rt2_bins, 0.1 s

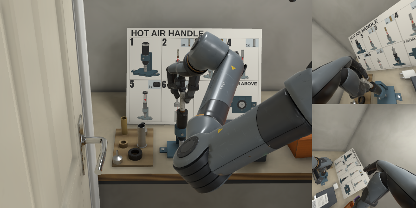R 504 -38 476, 0 0 -100, 100 0 0, 96, tips 17 -13 122, 29 106 123, 6 107 125, -18 107 121. L 603 161 188, 6 1 -100, -100 2 -6, 15, tips 16 -31 123, 25 -61 124, 6 -64 125, -13 -42 57. Camera -388 891 909, 72 -46 -52, -55 -84 -1

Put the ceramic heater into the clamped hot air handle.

0 128 128 128 128 128 128 0 128 128 128 128 128 128 128 128 128 128 128 128 128 128 128 128 128 128 183 128 128 128 128 129 128 128 128 128 128 128 129
